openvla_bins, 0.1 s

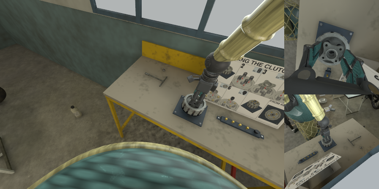R 296 19 653, 0 64 77, 51 -66 54, 70. Base. Camera 637, 0 -63 -77

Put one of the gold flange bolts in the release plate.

128 125 125 128 128 128 160 128 128 128
